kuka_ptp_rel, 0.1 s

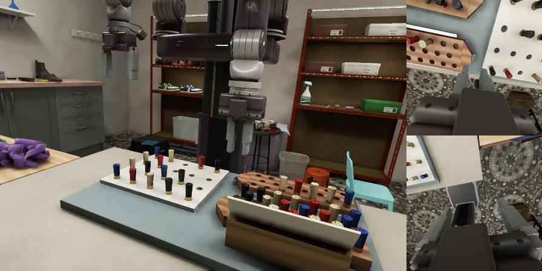R joints 3 21 25 128 -1 6 -2, 318 -201 248, 0 0 -100, 0 -100 0, 94. L joints 6 44 41 90 -2 5 -3, 396 224 107, 1 0 -100, 1 -100 0, 25. Torso joints 901. Base. Camera 915 362 270, -88 -39 -25, -42 91 6

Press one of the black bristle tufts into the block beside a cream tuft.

R: PTP_REL {A1 -0.05, A2 0.04, A3 -0.02, A4 -0.06, A5 -0.11, A6 0.05, A7 0.16}
L: PTP_REL {A1 -2.26, A2 1.35, A3 0.14, A4 -0.38, A5 -0.52, A6 -1.10, A7 2.78}
